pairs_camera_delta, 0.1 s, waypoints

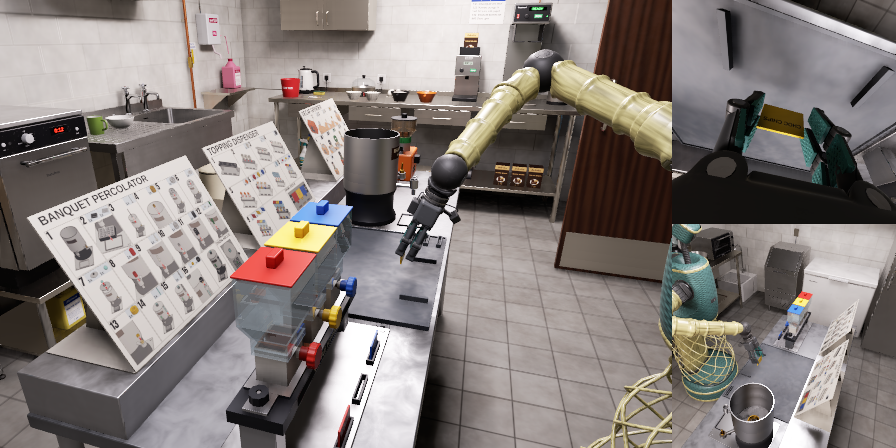R 194 61 1220, -36 82 45, -30 36 -88, 59. Base. Camera 614, 0 -93 -38

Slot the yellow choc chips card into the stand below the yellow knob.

position x=-13 y=+19 z=-44 rotation rx=+0.0 ry=-0.6 rz=+0.1 grip=-11 | base forward=+0 left=+0 turn_left=+0.0
